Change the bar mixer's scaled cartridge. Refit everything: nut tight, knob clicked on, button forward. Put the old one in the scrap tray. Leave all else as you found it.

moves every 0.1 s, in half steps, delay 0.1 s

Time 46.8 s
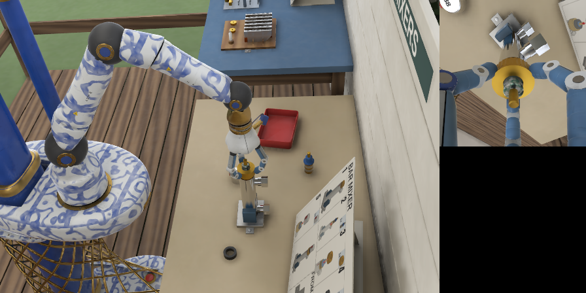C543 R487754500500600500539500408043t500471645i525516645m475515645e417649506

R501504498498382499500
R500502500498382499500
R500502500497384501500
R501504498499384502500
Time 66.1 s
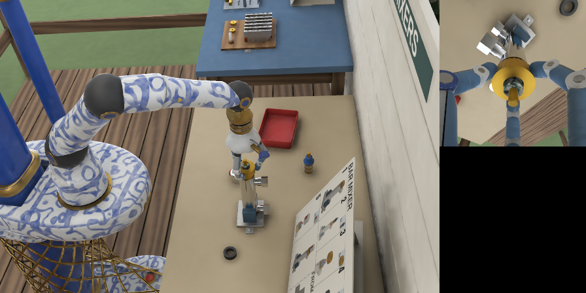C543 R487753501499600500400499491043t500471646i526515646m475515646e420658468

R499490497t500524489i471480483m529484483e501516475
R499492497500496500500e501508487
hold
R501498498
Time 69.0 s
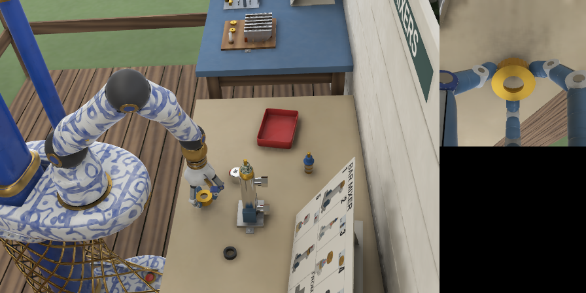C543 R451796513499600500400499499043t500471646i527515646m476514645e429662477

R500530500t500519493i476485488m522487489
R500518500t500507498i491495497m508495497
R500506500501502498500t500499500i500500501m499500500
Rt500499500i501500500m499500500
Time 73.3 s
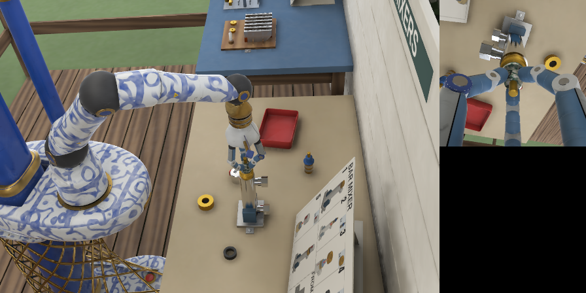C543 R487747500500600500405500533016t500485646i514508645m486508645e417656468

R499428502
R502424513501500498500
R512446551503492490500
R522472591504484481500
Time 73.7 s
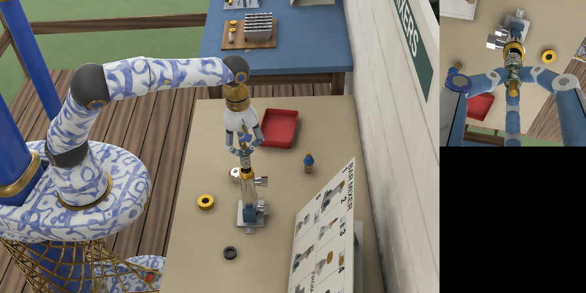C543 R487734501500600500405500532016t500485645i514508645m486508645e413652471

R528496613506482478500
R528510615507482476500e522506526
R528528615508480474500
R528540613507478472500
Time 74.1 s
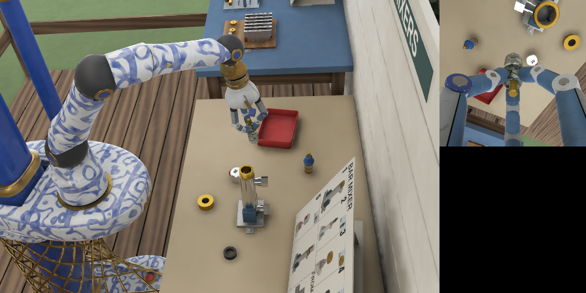C543 R492730519512599504403511523016t500485645i514508645m486508645e416651477

R525554606508476470500
R523564601509476468500
R522570598510478471500
R522572598510478471500
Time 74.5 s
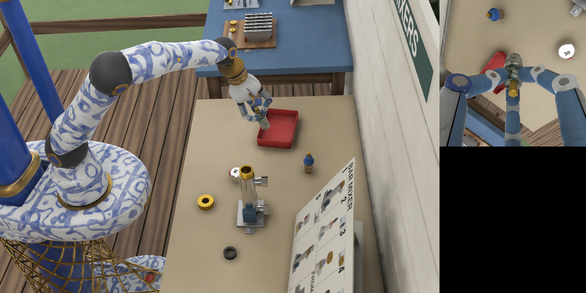C543 R499741544532594513405532507016t500485645i514508645m486508645e422654484

R522572598510478471500
R522572598507478472500
R523572596507478472500e530528589
R523570596507478472500e526534591
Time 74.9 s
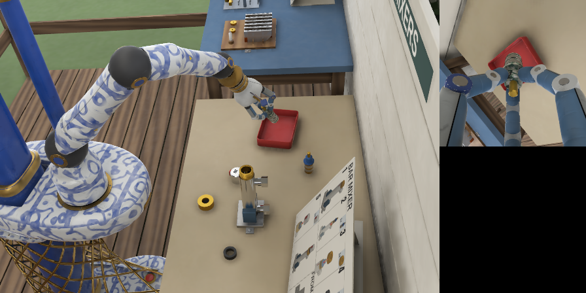C543 R503754562545586523412547497016t500485645i514508645m486508645e430659497

R518566589508480474500e533546572
R514560580507482476500e544562539
R515544559506486481500
R512528539505490487500
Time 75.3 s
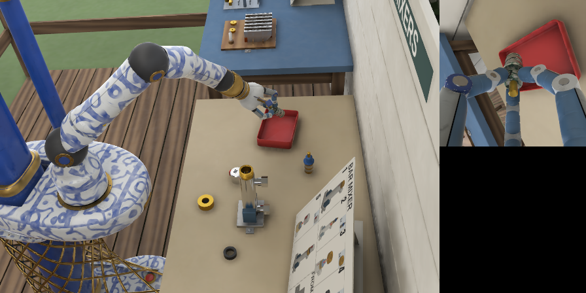C543 R508770583556575534424563486016t500485645i514508645m486508645e437669511

R505514519i477489485
hold
R500500500501500498500
hold
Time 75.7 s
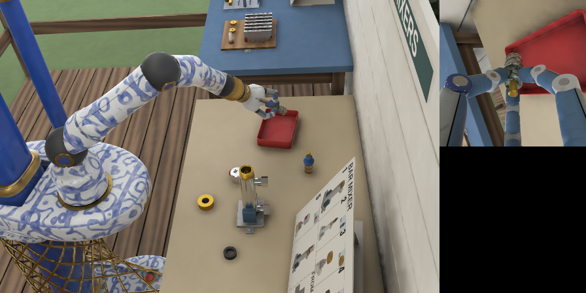C543 R510773589559571538428568484016t500485645i514508645m486508645e441675511

hold
R502514501
R504528505
R507544508
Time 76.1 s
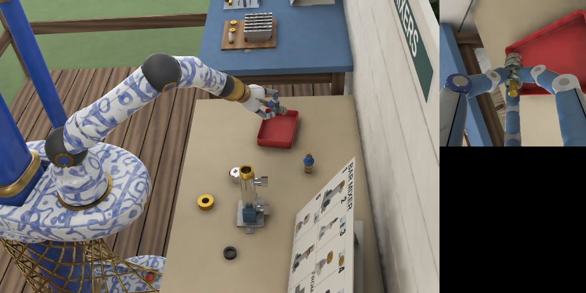C543 R510774589559571539429568484016t500485645i514508645m486508646e442676511

R508552509
R505548507
R502538504
R502530501
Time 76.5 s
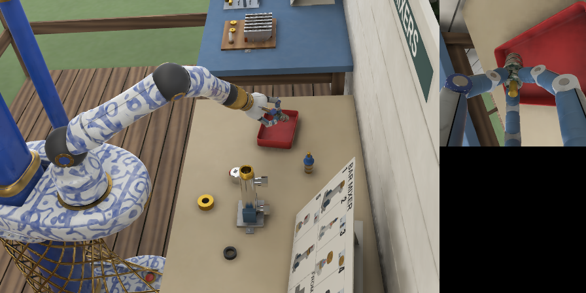C543 R511784591559571538429568484016t500485645i514508645m486508646e446685512

R502526501
R500516500
hold
hold
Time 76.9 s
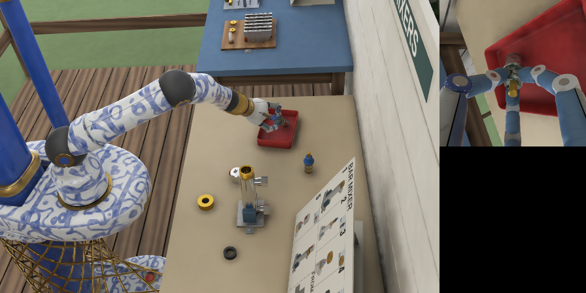C543 R512790591559571539429568484016t500485645i514508645m486508646e448690512

hold
Rt500512494i483491490m518491490
Rt500504498i494497497m506497497
Rt500499500i501500500m499500500
Rt500499500i501501500m499500500
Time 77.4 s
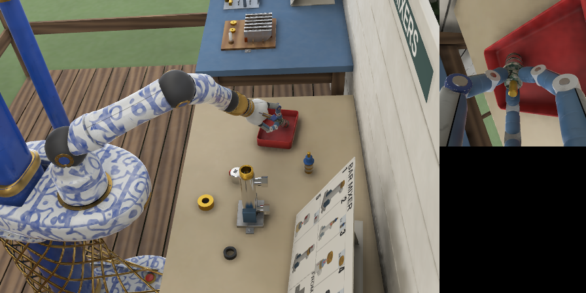C543 R512790591559571539429568484017t500485646i514508646m485509646e448690512

Rt500498500i501501500m499501500
Rt500498500i501501500m499501500
Rt500494500i505503500m495503500
Rt500491500i508505500m492504500
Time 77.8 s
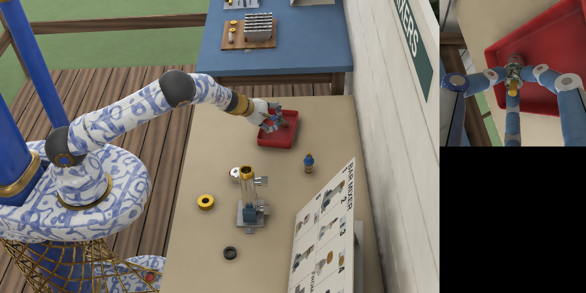C543 R512790591559571539429568484021t500482646i516510646m483510646e448690512

Rt500492500i507504500
Rt500494500m496502500
Rt500497501
Ri501500501
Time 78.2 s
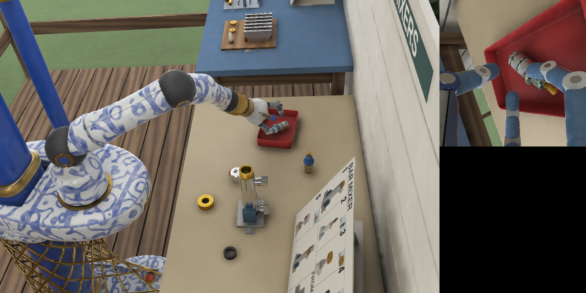C543 R512790591559571539429568484039t500473646i524514646m476514646e448690512

R500498500t500499500i501500500m499501500
R497484498t500499500
R492468493i501500500
R488448489
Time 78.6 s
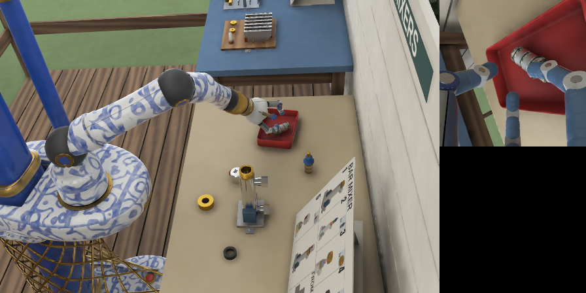C543 R511788591559571539429568484041t500471646i524514646m475514646e448689512

R488434481
R494430471501506505500
R501436459502514513500
R514444443504532521500e460438502
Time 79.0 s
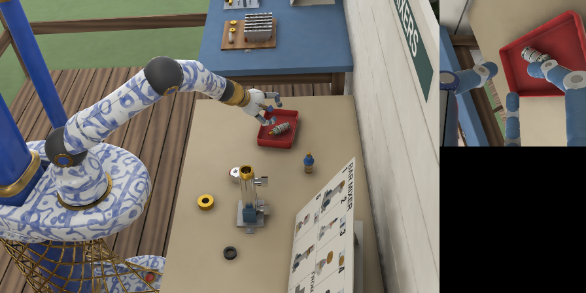C543 R510775586559572537427567487042t500471647i525514646m475515646e443677509

R525452429505548531500e474460485
R535462414506556538500e494484467
R541470404508560542500
R549484399509564544500
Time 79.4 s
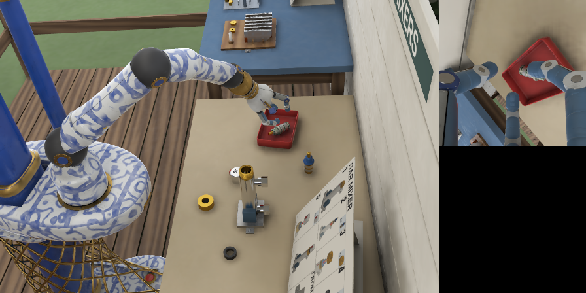C543 R515766570552582522415550516042t500471647i525514646m475515646e437668506

R555498396509564544500
R557510401508560542500
R553514411508556539500
R541514432505544531500
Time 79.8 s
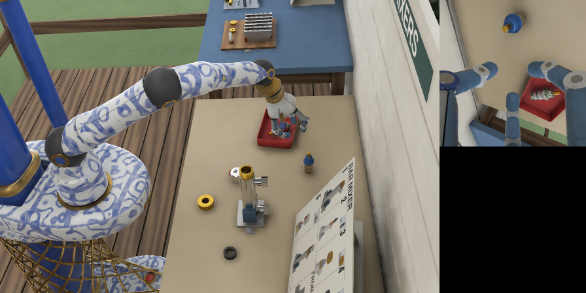C543 R526766549531595508420522556042t500471647i525514646m475515646e444677497

R530512452502530520500
R515506474501516510500
hold
hold
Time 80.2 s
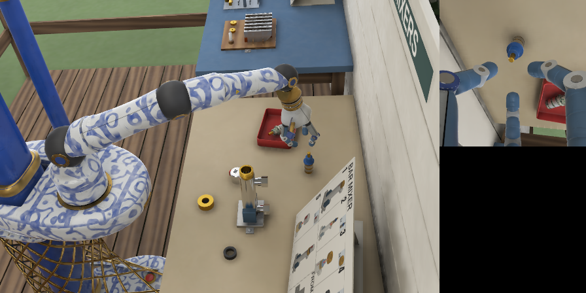C543 R531768541520598506430510571042t500471647i525514646m475515646e449687498

hold
R502512501
R503526502
R507544504
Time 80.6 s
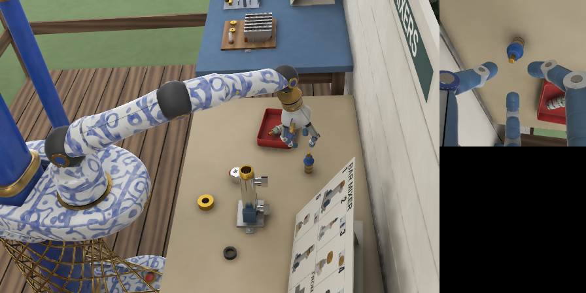C543 R531769541520598506430510571042t500471647i525514646m475515646e449688498

R508554502
R508554502
R508546502t500503500i498499500m502499500
R507540504t500508500i493496500m507496500
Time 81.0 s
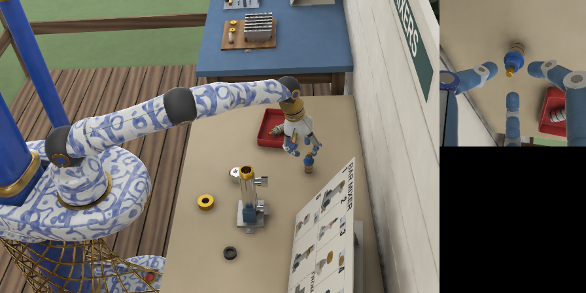C543 R532780542520598506430510571042t500471647i525514646m475515646e451694500

R506538501t500512500i490495500m510494500
R506534501t500511500i490494500m510494500
R506528501t500503499i497498499m503498499
R503516502t500506497i492496496m507496496
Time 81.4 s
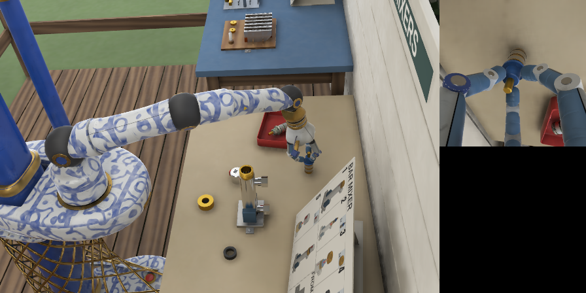C543 R534788542520598506430510571021t500482647i516509647m484510647e453700501

Rt500506497i493496496m508496496
Rt500508497i492496496m509495496
Rt500508497i491495496m509495496
Rt500508497i490495496m510494496
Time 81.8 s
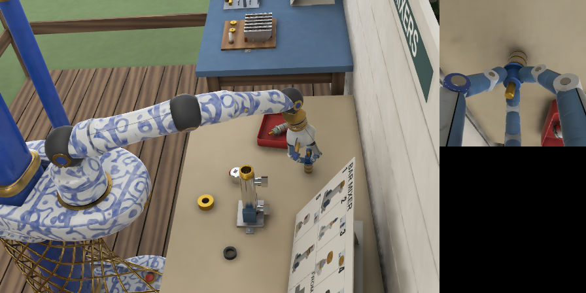C543 R534789542520598506430510571018t500484646i515508645m485509645e453702502

Rt500509496i489494495m511493495
R498498499t500510496m512492494
R497484498t500511495i488493494m513492493
R495468497i487492493m514491492
R490448497t500512494i485491492m515490491
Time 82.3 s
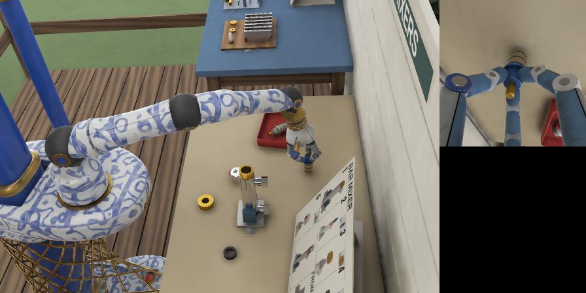C543 R534787542520598506430510571017t500484646i514508646m485509646e453701502

R487436495
R484416488t500514493i484491490m517489490e483446477
R477402484i483490489m518489489e477438471
R471388481t500515492i482490489m519488488
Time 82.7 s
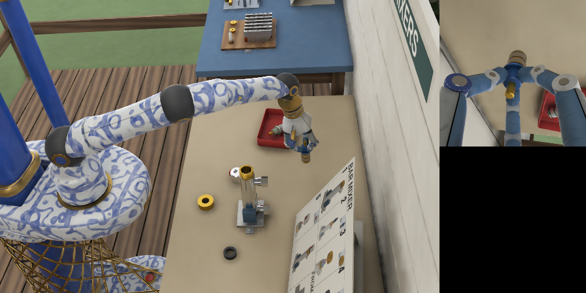C543 R531773540520598506430511571017t500484646i514508645m485509646e450691498

R470382480t500516491i481489488
R467380477499498502500t500517491i480489488m520487487
R461384471t500518491i480488487m521487486
R449394460
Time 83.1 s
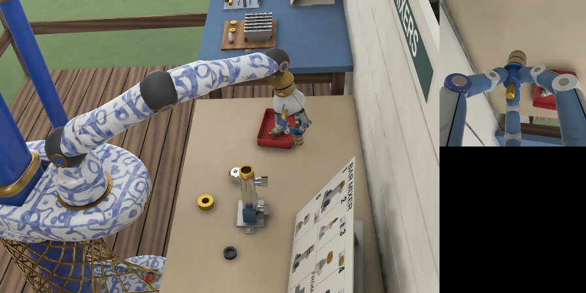C543 R526752537521598505430511571016t500485646i514508645m485509646e443676493

R438410446
R426432432
R416454422498498503500
R410476416
